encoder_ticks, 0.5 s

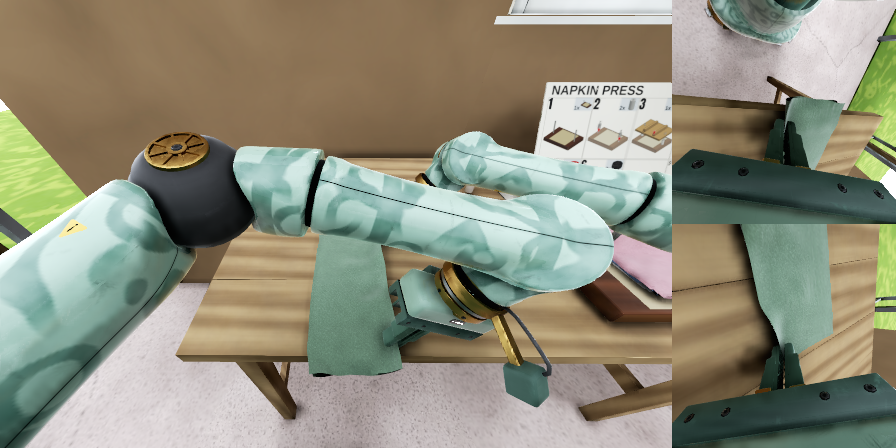R joints 109 45 -89 98 131 -74 -108, 584 -111 21, 3 56 -83, 5 83 56, 4. L joints 122 -21 -96 84 157 -134 -29, 378 -95 23, 2 43 -90, 3 90 43, 4. Torso joints 140. Base. Head -3 41. Camera 249 -4 357, 75 -4 -66, -5 -100 0
3284,2556,1034,3161,3533,1209,823,4,3433,1804,952,2999,3835,528,1716,4,140,0,0,2048,2016,2518

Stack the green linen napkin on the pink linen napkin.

3287,2557,1038,3157,3544,1199,819,23,3429,1812,966,3010,3822,534,1713,24,140,0,0,2048,2016,2518
